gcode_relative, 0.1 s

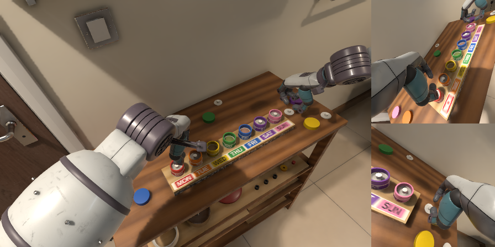R 628 -278 27, -1 -1 -100, 100 0 -1, 7, tips 24 39 134, 26 78 136, 9 54 93. L 603 176 100, 0 0 -100, -82 58 0, 7, tips 24 -38 133, 27 -78 136, 9 -54 93. Camera 245 283 609, 65 -23 -73, -45 -89 -11

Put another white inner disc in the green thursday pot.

T1 G91 G1 X-0.5 Y0.6 Z-5.6 A0.0 B0.0 C0.0 S7.0
